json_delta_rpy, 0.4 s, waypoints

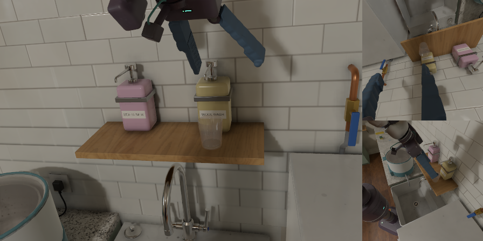R 497 290 246, 43 34 -83, -62 78 0, 116. Camera 139 -251 406, 44 80 -40, 85 -52 -10

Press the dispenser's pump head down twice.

{"done": true}
